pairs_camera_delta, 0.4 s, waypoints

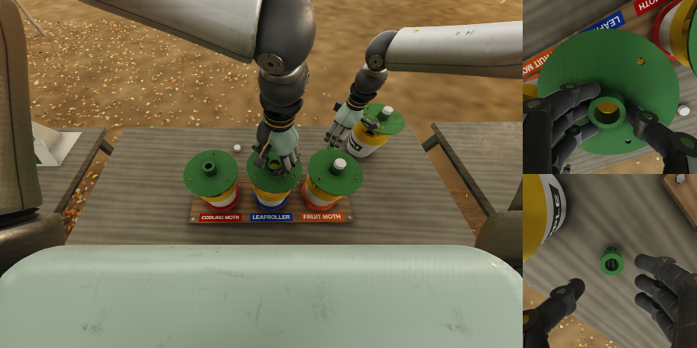R 296 -147 678, 0 49 87, -65 66 -38, 51, tips 0 -35 145, 23 34 147, 0 34 147, -23 34 146. L 34 -30 470, 0 50 87, -87 -43 25, 33, tips 0 23 144, 23 -19 145, 0 -28 147, -23 -18 145. Base. Head 0 60. Camera 626, 0 -50 -87

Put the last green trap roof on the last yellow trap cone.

R: position x=+0 y=+0 z=+0 grip=+1 thumb thumb_x=+0 thumb_y=+0 thumb_z=+0 index index_x=+0 index_y=+0 index_z=+0 middle middle_x=+0 middle_y=+1 middle_z=+0 ring ring_x=+0 ring_y=+0 ring_z=+0 | L: position x=-2 y=+2 z=+4 rotation rx=-0.7 ry=+0.5 rz=-0.3 grip=-14 thumb thumb_x=+0 thumb_y=-7 thumb_z=-2 index index_x=+0 index_y=+0 index_z=+0 middle middle_x=+0 middle_y=+10 middle_z=-3 ring ring_x=+0 ring_y=+0 ring_z=+0 | base forward=-1 left=+0 turn_left=+0.0 | head pan=-0.5 tilt=-0.2
